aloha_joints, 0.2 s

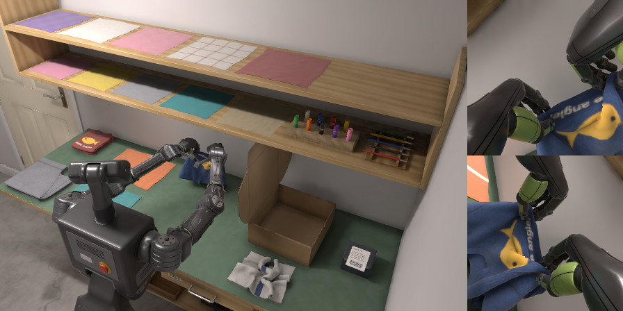R joints 77 -1 -49 35 54 -42 -31, 767 7 216, 48 -1 -88, 58 75 31, 1, tips 17 41 124, 21 58 126, 4 57 126, -12 51 122, -28 53 109. L joints 63 15 -46 66 7 -52 45, 763 127 219, 52 -2 -85, -85 -5 -52, 4, tips 18 -40 123, 21 -59 125, 4 -58 125, -13 -54 121, -28 -55 109. Torso joints 442. Base. Camera -623 -812 1384, 72 38 -58, 46 -89 0
[1.106, 0.254, -0.798, 1.145, 0.129, -0.908, 0.792, 0.04, 0.018, -0.040, 0.123, 0.021, -0.059, 0.125, 0.004, -0.058, 0.125, -0.013, -0.054, 0.121, -0.028, -0.055, 0.109, 1.346, -0.014, -0.860, 0.614, 0.941, -0.725, -0.547, 0.01, 0.017, 0.041, 0.124, 0.021, 0.058, 0.126, 0.004, 0.057, 0.126, -0.012, 0.051, 0.122, -0.028, 0.053, 0.109, 0.442, 0.000, 0.000, 0.000]

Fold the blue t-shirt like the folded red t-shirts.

[1.035, 0.288, -0.799, 1.235, 0.105, -0.927, 0.812, 0.00, 0.017, -0.052, 0.118, 0.020, -0.050, 0.122, 0.005, -0.055, 0.123, -0.013, -0.054, 0.122, -0.028, -0.055, 0.109, 1.265, 0.044, -0.881, 0.766, 0.889, -0.756, -0.465, 0.00, 0.016, 0.047, 0.122, 0.020, 0.051, 0.124, 0.004, 0.054, 0.125, -0.012, 0.051, 0.122, -0.028, 0.053, 0.109, 0.442, 0.000, 0.000, 0.000]
